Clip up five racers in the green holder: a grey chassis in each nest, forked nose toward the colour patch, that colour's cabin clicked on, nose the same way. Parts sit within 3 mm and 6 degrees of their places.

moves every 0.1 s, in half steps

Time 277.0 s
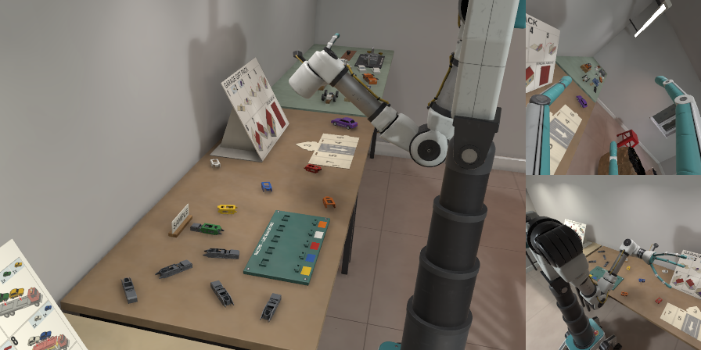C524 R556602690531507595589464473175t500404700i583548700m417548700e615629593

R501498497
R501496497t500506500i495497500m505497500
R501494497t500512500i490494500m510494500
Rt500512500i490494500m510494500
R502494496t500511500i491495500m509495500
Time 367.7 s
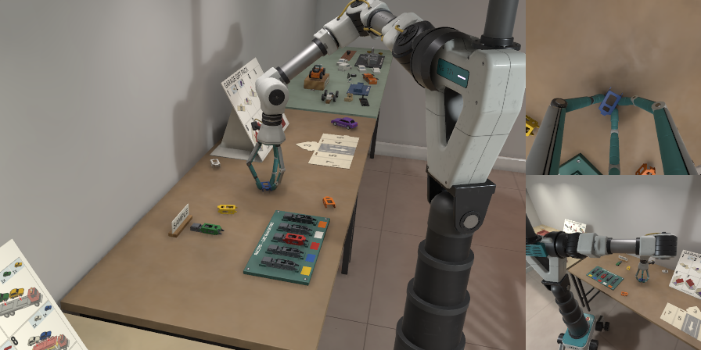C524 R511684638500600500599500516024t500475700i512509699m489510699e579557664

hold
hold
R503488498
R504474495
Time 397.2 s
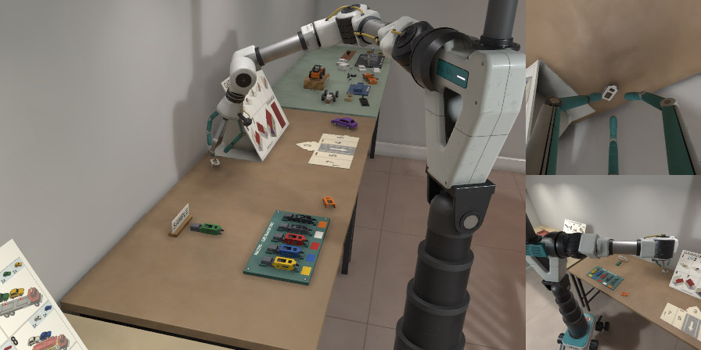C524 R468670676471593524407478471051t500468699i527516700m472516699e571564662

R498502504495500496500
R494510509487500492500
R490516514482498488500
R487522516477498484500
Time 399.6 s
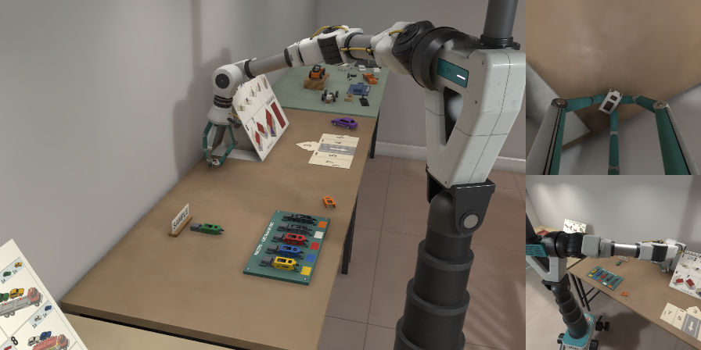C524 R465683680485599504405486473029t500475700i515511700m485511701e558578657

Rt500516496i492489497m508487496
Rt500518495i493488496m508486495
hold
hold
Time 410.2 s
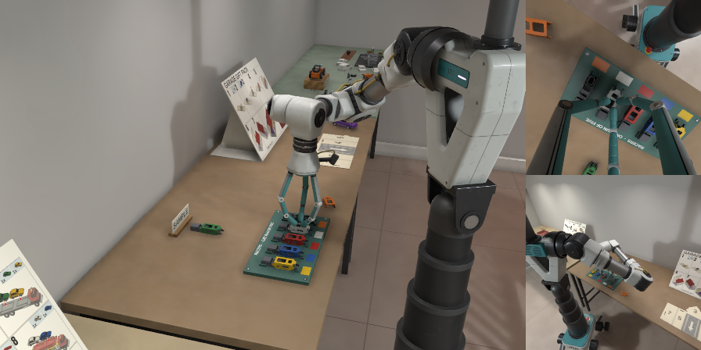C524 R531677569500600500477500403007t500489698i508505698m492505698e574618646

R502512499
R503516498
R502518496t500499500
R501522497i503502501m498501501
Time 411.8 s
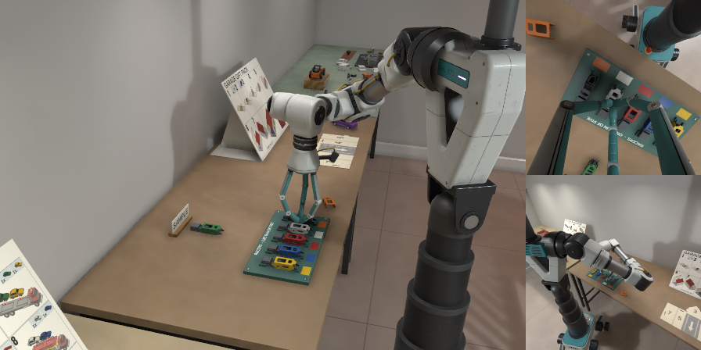C524 R531673569500600500477500403000t500493697i505502697m495502697e573618646

R503414498e466472506
R503434498e470468508
Rm498502501e482476510
R503484498502500499500
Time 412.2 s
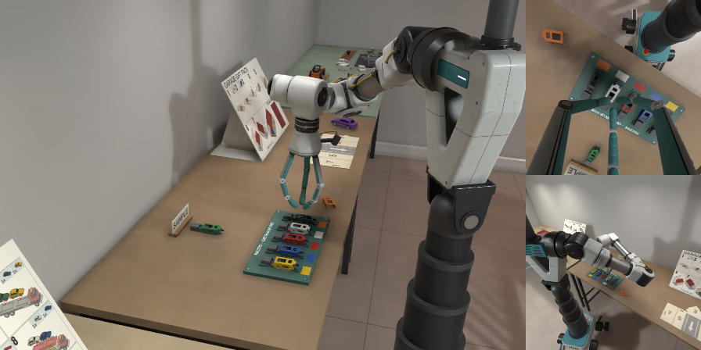C524 R531663569500600500477500403014t500486699i512506699m488507699e568614646

hold
hold
hold
R503496498
R502486499e506482508
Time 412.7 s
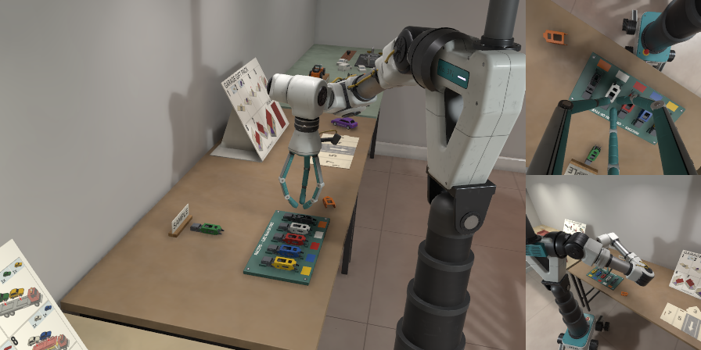C524 R531663570500600501477501403015t500486699i512506699m488507700e567614646

R501472497e507466507
R501454497e507448507
R502440496e504436507
R503428498e502432506
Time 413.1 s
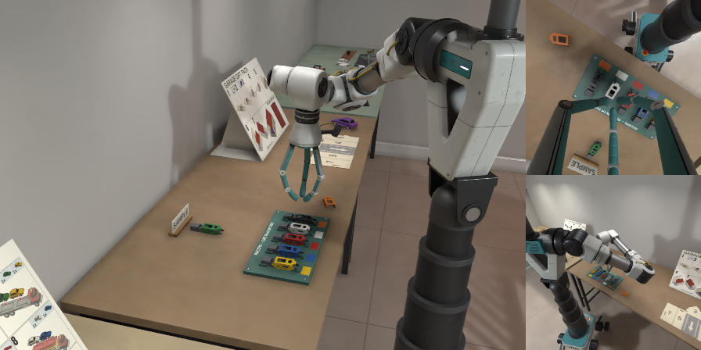C524 R531658570500600501477501403015t500486699i512506699m488507700e567608646

R503432498e503432508
R503438498e506434508
R503442498e507436507
R501442497e507436507
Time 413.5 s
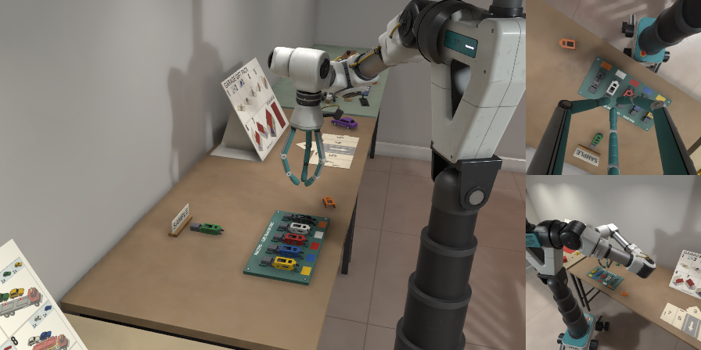C524 R532646570500600501477501403015t500486699i512506699m488507700e566598646

R501442497e507434507
R501446497e508432509
R503456498e512436511
R503472498e511452509
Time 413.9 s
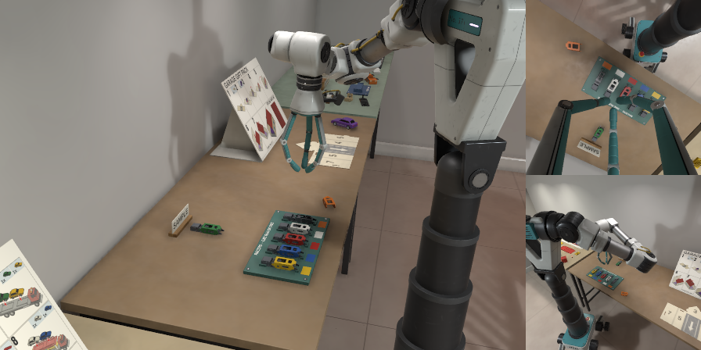C524 R531638570500600501477501403015t500486699i512506699m488507700e567588646

Re508472509
hold
hold
hold
R501496494
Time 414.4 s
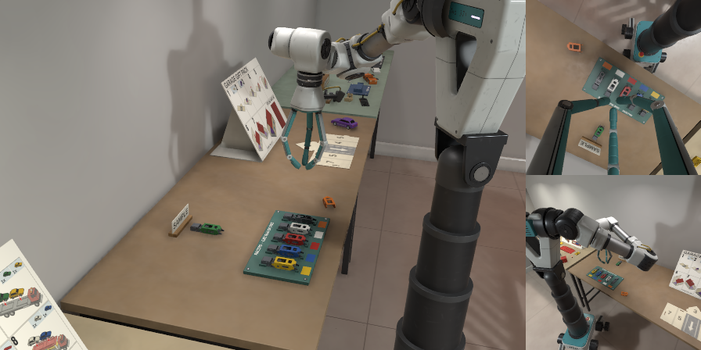C524 R531636570500600501477501403015t500486699i512506699m488507700e567586646

R496500491498494501500
R489504481498488504500e494492502
R480510470496478505500e483492500
R471516457494470506500e472492495
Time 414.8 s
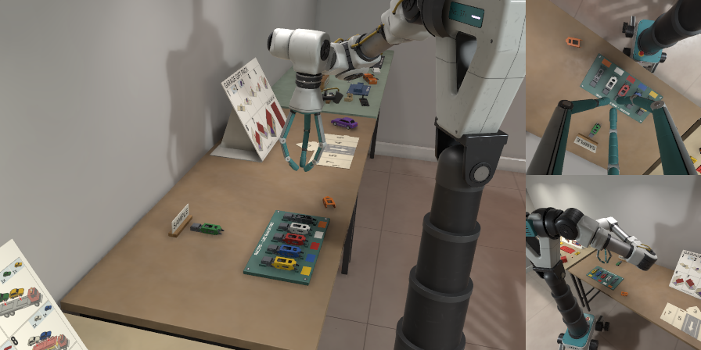C524 R530636568499600500481500402015t500486699i512506699m488507700e565586645

R462522446494460509500e464492490
R456524438493452512500e457488486
R450528433495446513500e449484486
R445530429495440518500e444480482
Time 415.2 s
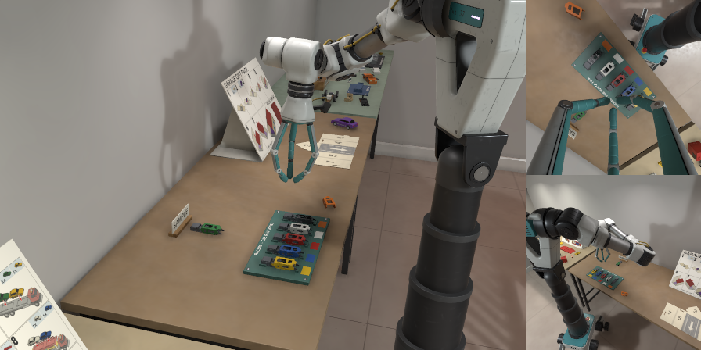C524 R522641558494600496508496400015t500486699i512506699m488507700e557586642

R442532428498436518500e441476480
R440534432500432522500e438468479
R440534436504430524500e438464479
R440532444507432524500e439460481
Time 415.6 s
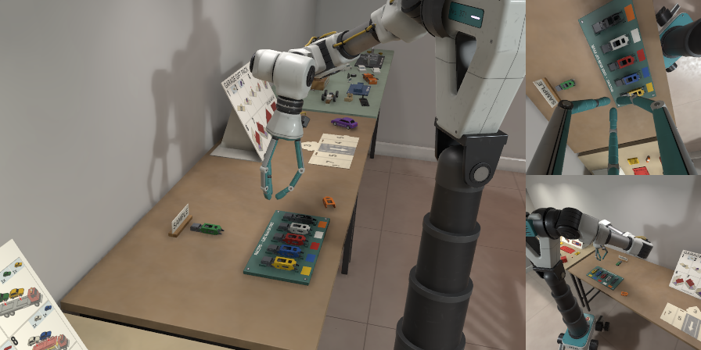C524 R511647546485599491546499411015t500486699i512506699m488507700e546582637

R442530453508434523500e443460480
R444528463512438521500e448458484
R448526472512442521500e457458486
R453522481513450520500e462458490
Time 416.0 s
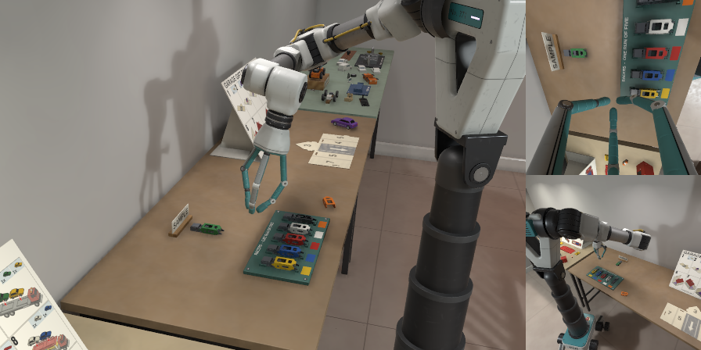C524 R500652539476597490574511434015t500486699i512506699m488507700e536576632

R461518488512458518500e470464491
R468512492512466514500e477470494
R478508496508476509500e486478497
Re494486502
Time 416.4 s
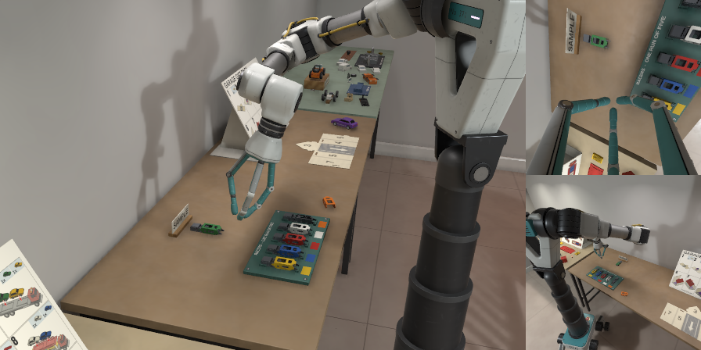C524 R494655538470595491584521451015t500486699i512506699m488507700e531571630

R496500498502494503500
hold
hold
hold
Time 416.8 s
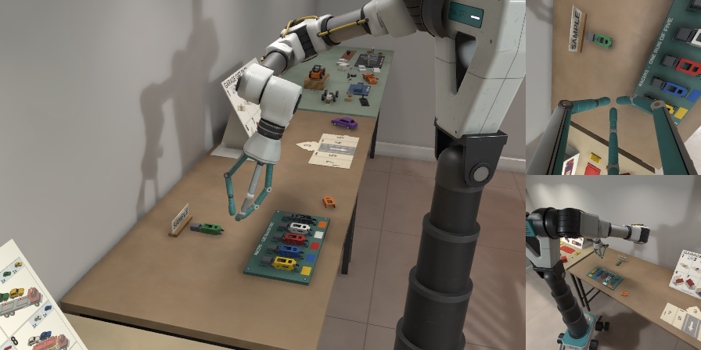C524 R493655538469595491586524455015t500486699i512506699m488507700e530571630

R513500508t500498500i502502500m498501500
R526502524504496499500t500492500i507505500m493504500
R553506554509492499500t500487500i511507500m488507500
R577508578512486499500t500485500i513507500m487508500
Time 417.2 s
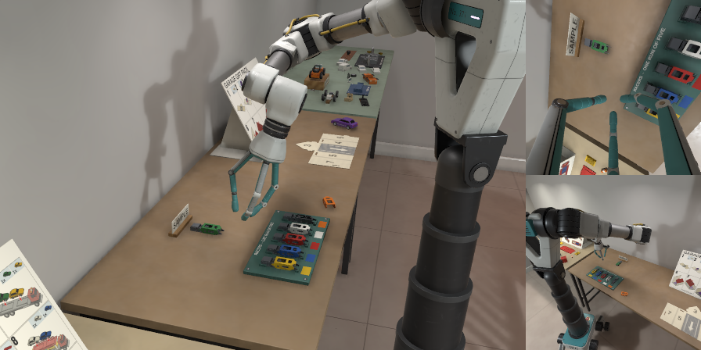C524 R498656543470595493587525458036t500475699i521512699m479512700e533570633

R595512598514482500500i509505500m491505500
R603510607514478500500
R605512610516478499500
R605510610519478499500
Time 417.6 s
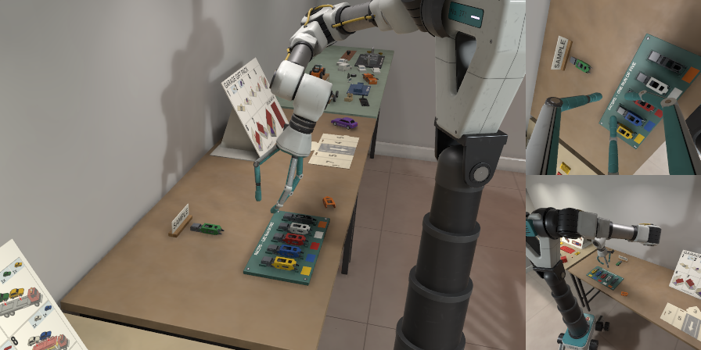C524 R514659562470595497592528471051t500468699i528516699m473516700e545563646

R607512609521478498500
R608512611522476497500
R607512609524476496500
R607514609525478495500
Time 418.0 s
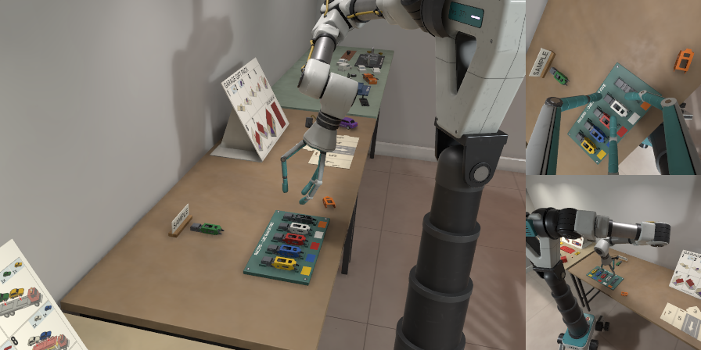C524 R530661579471596504595529485051t500468699i528516699m473516700e559554656

R607516609528478491500
R605518610527480487500
R603522607527480482500
R597524601524482482500
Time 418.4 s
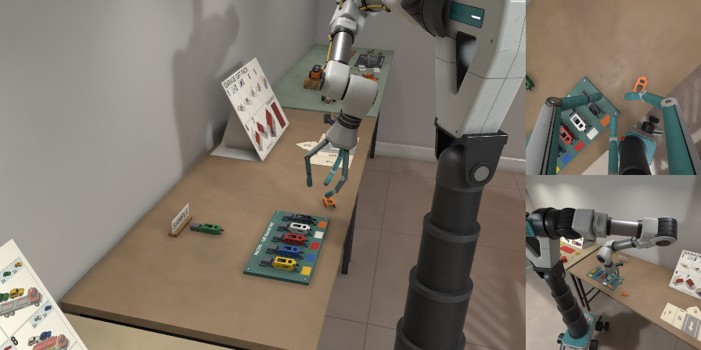C524 R549665600477596516597523503051t500468699i528516699m473516700e570545661

R581526585519484485500
R565526567515490490500
R541522540508494494500
R523516520
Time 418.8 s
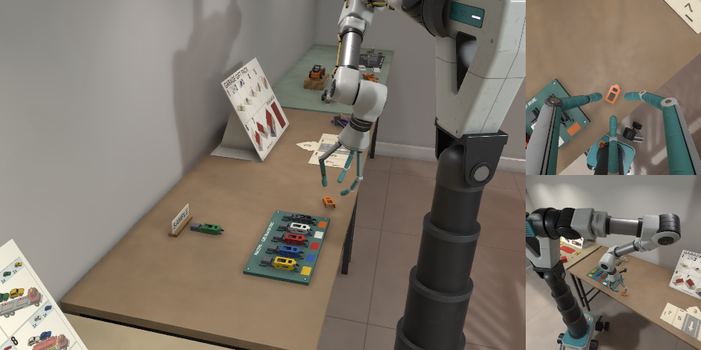C524 R560669612481596522598517511051t500468699i528516699m473516700e574541663

hold
R504504502
hold
hold
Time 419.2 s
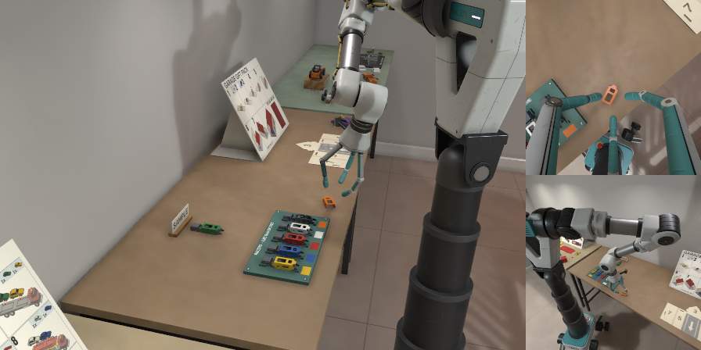C524 R560670612482596522598516511051t500468699i528516699m473516700e574541663

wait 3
R501498497
hold
hold
R499502498499500498500
R498506501494498494500
R494512506488496489500
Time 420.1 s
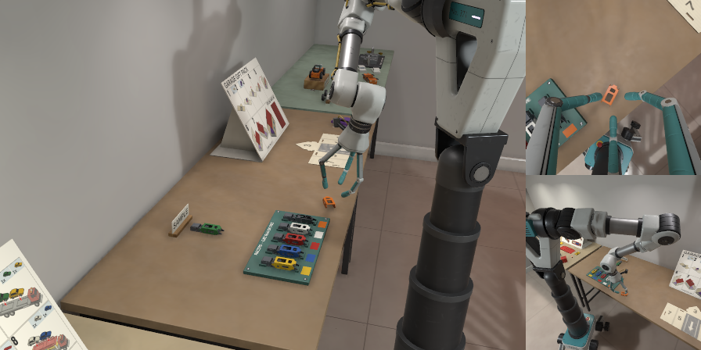C524 R560671613483596521598515511051t500468699i528516699m473516700e575541663

R491518511481496482500
R487524513477494480500
R485528513474494479500
R486532512476496482500
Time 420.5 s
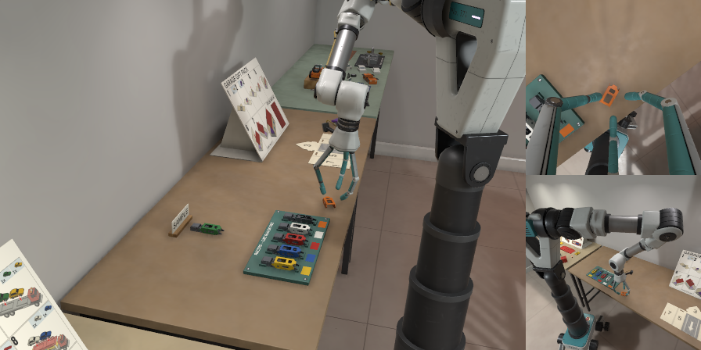C524 R559676614495600508599504513051t500468699i528516699m473516700e577535664

R487536509480496485500
R492534506
R496532501
R502524499
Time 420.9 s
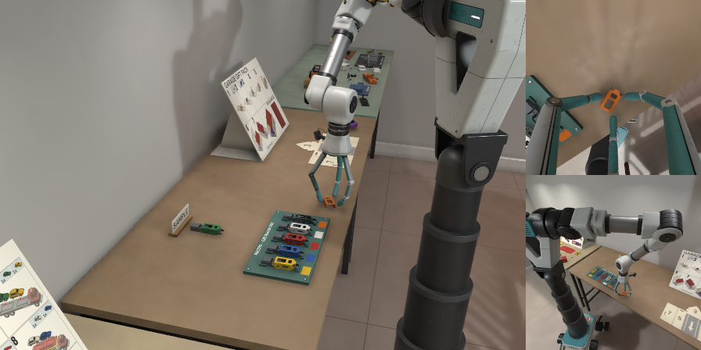C524 R557681615500600501599500514051t500468699i528516699m473516700e577537664

R503518498
hold
hold
hold
hold
